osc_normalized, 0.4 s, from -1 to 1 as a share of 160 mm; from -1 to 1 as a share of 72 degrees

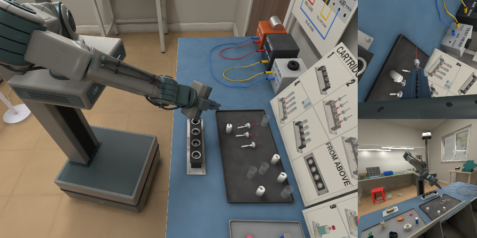R 602 -40 102, 65 46 -61, 28 60 75, 1. Base. Camera 617 -579 652, -18 63 -76, 97 22 -4

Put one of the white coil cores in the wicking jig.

[-0.124, -0.074, 0.054, -0.217, -0.200, 0.319, 1.00, 0.000, 0.000, 0.000]
